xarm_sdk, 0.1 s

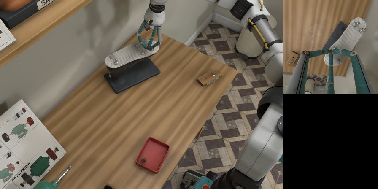R 619 -177 220, 8 5 -100, 96 -25 6, 9, tips 0 -11 199, 9 7 199, -8 6 199. Base. Camera 113 537 1071, 35 -47 -81, -78 -63 3
arm.set_servo_cartesian([619.4, -177.3, 219.6, 176.3, -4.1, 75.5])
arm.set_gripper_position(41)
arm.move_thumb(0.0, -10.9, 199.0)
arm.move_index(9.0, 6.8, 199.0)
arm.move_middle(-7.8, 5.9, 199.0)
base.move(0.0, 0.0, 0.0)

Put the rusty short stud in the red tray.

arm.set_servo_cartesian([598.6, -114.0, 220.9, 170.8, -11.7, 71.5])
arm.set_gripper_position(0)
arm.move_thumb(0.0, -2.6, 196.1)
arm.move_index(-4.6, 1.5, 193.3)
arm.move_middle(4.4, -0.8, 194.0)
